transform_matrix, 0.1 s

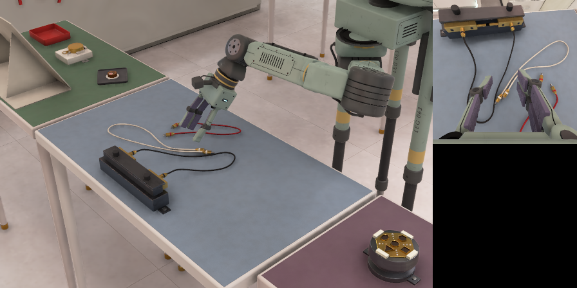R 640 -175 87, 50 -21 -84, -19 -97 13, 49. Base. Camera 1411 983 938, -49 -68 -54, -80 60 -2
matrix: 0.843 -0.193 0.503 0.640 -0.096 -0.972 -0.213 -0.175 0.530 0.131 -0.838 0.087; gripper: 0.049
base: 0.000 0.000 0.000

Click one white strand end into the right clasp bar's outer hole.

matrix: 0.799 -0.475 0.368 0.630 -0.445 -0.879 -0.169 -0.184 0.404 -0.029 -0.914 0.083
